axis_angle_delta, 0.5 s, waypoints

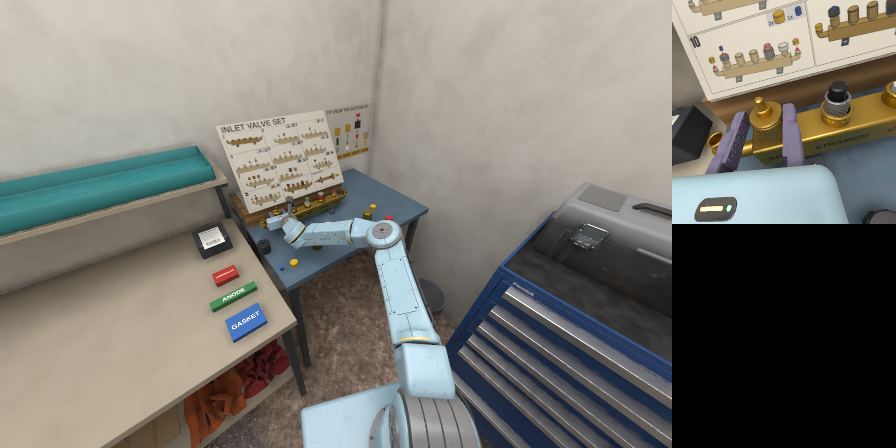R 835 214 910, 96 27 -8, 28 -96 0, 40. Head -13 38. Camera 23 165 1460, 76 -18 -62, -23 -97 0

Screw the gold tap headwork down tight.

position: 0.4 0.3 0.0; gripper: 0.1
head: 0.0 -0.2
